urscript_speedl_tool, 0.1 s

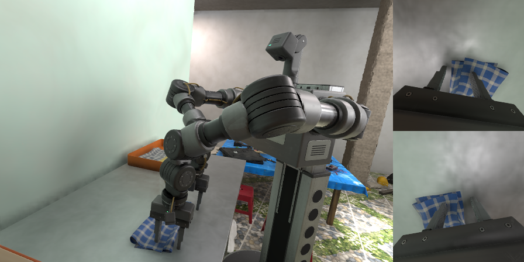R 9 437 711, -6 100 1, 97 6 -23, 56. L -44 436 517, -6 100 2, -97 -7 23, 56. Base. Camera 452, 2 21 98, 100 -8 0

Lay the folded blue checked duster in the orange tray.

speedl(in_tool([-0.001, -0.001, 0.008, 0.00, 0.00, 0.00]), a=5) # right
rq_move(126) # right
speedl(in_tool([-0.001, -0.002, 0.006, 0.00, 0.00, 0.00]), a=5) # left
rq_move(126) # left
set_base([0.000, 0.000, 0.00])
